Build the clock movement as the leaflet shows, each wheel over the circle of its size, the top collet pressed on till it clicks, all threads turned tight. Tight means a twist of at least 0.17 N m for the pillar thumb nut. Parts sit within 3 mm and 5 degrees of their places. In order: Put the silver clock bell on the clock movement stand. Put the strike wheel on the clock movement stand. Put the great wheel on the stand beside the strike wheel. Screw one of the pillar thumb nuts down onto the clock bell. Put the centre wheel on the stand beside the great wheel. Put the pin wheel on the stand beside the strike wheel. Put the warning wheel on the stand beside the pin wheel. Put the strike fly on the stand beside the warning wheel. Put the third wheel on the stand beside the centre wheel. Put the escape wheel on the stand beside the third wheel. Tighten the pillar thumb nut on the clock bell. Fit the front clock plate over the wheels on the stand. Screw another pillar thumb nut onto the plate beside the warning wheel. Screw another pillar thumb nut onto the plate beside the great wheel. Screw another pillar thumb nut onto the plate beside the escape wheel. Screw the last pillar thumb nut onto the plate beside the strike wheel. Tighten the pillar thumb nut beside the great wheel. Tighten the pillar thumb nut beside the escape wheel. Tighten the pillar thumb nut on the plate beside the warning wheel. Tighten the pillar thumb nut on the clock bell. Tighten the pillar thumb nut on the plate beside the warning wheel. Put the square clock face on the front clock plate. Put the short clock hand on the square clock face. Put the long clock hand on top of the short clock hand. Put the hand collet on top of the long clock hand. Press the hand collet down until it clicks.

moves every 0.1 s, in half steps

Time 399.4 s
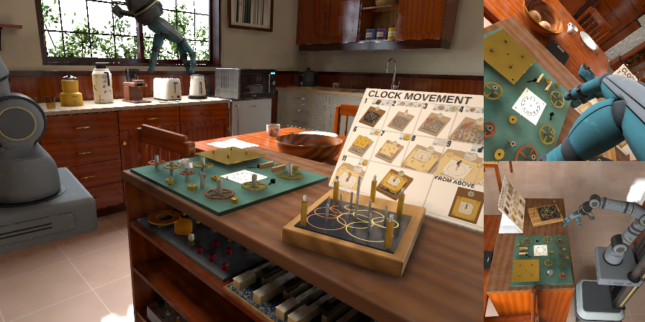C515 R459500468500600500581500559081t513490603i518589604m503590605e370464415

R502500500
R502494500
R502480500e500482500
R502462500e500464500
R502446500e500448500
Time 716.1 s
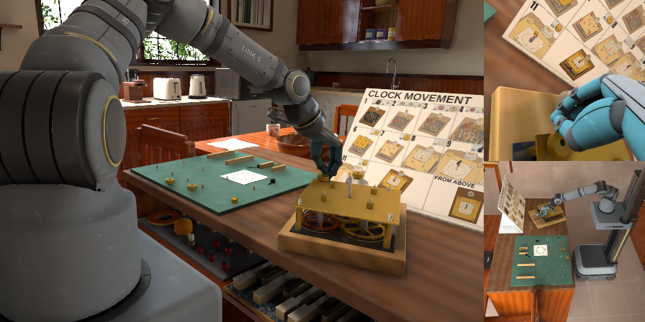C515 R546554435501600500593499537000t516544598i519549604m505545606e462476382

R497498490498522500500i498489495
R497498490
hold
Rt501509495i498489496
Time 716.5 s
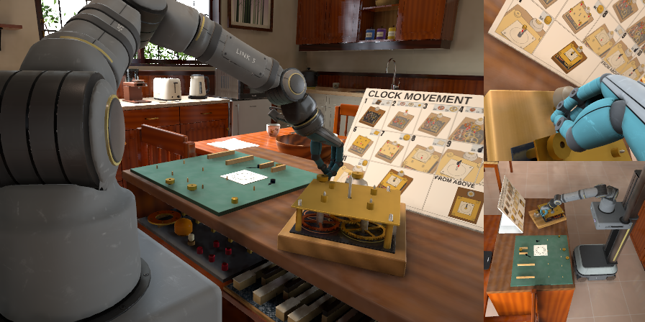C515 R547554434502600500596498528000t515544598i519548604m505542605e460479384

Rt500504498i499491498m499488494
R500498498500500500500t499497501i500495499m500492496
Rt498490504i501499501m500495499
Rt497487504i501502501m499498499
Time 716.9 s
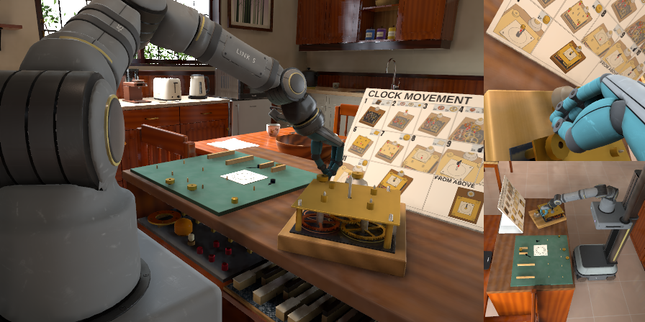C515 R547554434502600500596498528000t516541599i520548605m507541605e460479384

hold
Ri500501500
R500498498500500500500t498496502i500498499m500495498
Rt499508498i498491497m499490495
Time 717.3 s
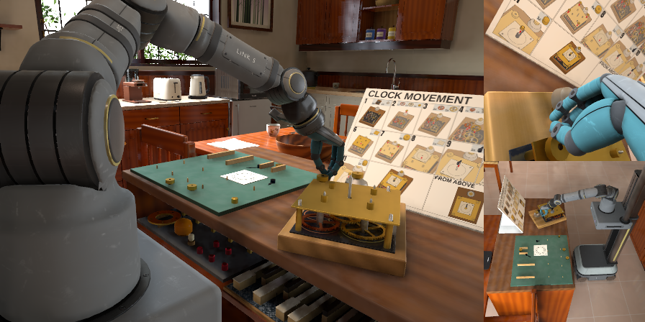C515 R547554434502600500596498528000t515537600i520549605m505541605e460479384

Rt501518491i497486494m498485491
Rt502521489i497487494m497485490
Rt502520489i498488495m497485490
hold
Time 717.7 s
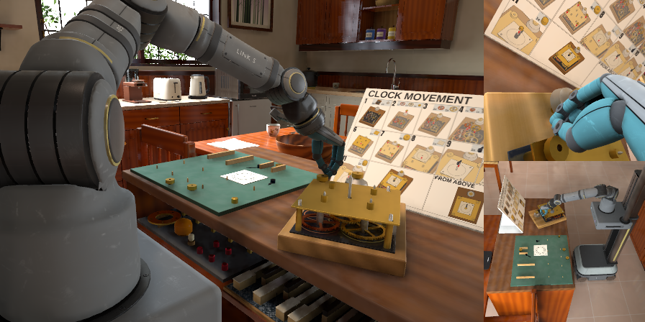C515 R547554434503600500596497527000t515541600i519546604m505539605e460479384

Rm497485490
Rt501515490i497488495m497486491
Rt500504496i498496498m499496496
Rt498485503i501509501m501513500
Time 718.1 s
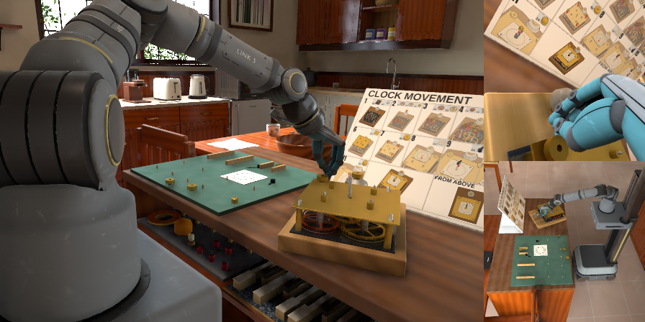C515 R548554434503600500596497527000t515542599i520546605m505539605e460480384

Rt497473504i501518502m500520501
Rt497473505i501517502m500524502
Rt497476504m500516501
Rt495480503i500504500
